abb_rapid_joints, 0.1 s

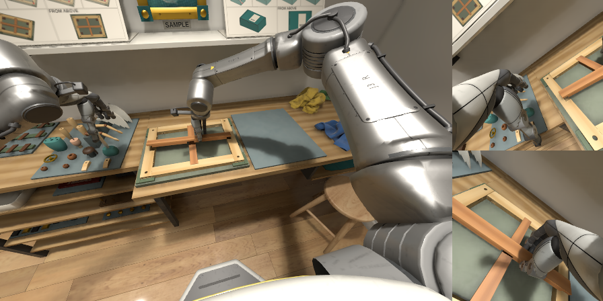R joints 105 39 -103 87 -97 55 -104, 652 -18 66, -15 3 -99, 99 0 -15, 24, tips 15 30 134, 24 70 135, 6 70 135, -11 69 132. L joints 54 65 -30 127 60 -97 61, 614 279 200, 0 0 -100, -100 0 0, 104, tips 9 10 133, 25 -112 135, 6 -113 135, -11 -113 131. Torso joints 580. Base. Head -13 46. Camera 134 -17 500, 67 -16 -72, -23 -97 0
T_ROB_R: MoveAbsJ [104.5,39.0,-103.5,87.1,-97.4,55.1,-103.9], vmax, fine, tool0;
T_ROB_R: g_MoveTo 23.6;
T_ROB_R: Set_thumb [15.3,30.3,133.5];
T_ROB_R: Set_index [24.0,70.2,135.4];
T_ROB_R: Set_middle [6.4,70.0,135.0];
T_ROB_R: Set_ring [-11.2,69.3,131.6];
T_ROB_L: MoveAbsJ [53.5,64.5,-30.1,127.2,60.2,-96.7,60.8], vmax, fine, tool0;
T_ROB_L: g_MoveTo 103.7;
T_ROB_L: Set_thumb [8.8,10.0,133.1];
T_ROB_L: Set_index [24.9,-112.4,134.9];
T_ROB_L: Set_middle [6.5,-112.6,135.3];
T_ROB_L: Set_ring [-11.3,-113.2,131.3];
Set_torso [580.4];
Set_base [0.0,0.0,0.0];
Set_head [-13.2,45.9];

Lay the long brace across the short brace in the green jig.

T_ROB_R: MoveAbsJ [104.1,39.0,-103.6,87.3,-98.0,54.7,-103.2], vmax, fine, tool0;
T_ROB_R: g_MoveTo 9.1;
T_ROB_R: Set_thumb [19.3,72.3,113.6];
T_ROB_R: Set_index [21.6,44.6,125.2];
T_ROB_R: Set_middle [6.4,57.1,130.0];
T_ROB_R: Set_ring [-11.0,63.3,129.7];
T_ROB_L: MoveAbsJ [53.5,64.5,-30.1,127.2,60.2,-96.6,60.8], vmax, fine, tool0;
Set_base [0.0,0.1,0.0];
